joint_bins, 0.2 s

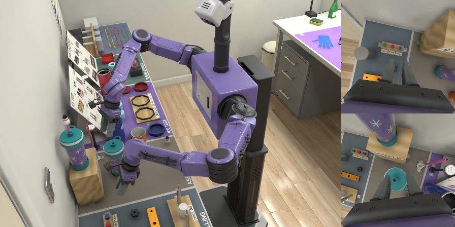R joints 114 28 68 96 75 70 25, 571 -41 1049, 35 17 -92, 41 -91 -1, 42. L joints 107 58 66 110 53 74 37, 566 246 984, 42 0 -91, 1 -100 0, 24. Torso joints 786. Base. Camera 547 1139 2019, -18 -77 -62, -96 27 -6

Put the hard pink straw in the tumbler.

131 129 125 103 138 144 108 93 128 128 128 128 128 128 128 65 128 128 128 128
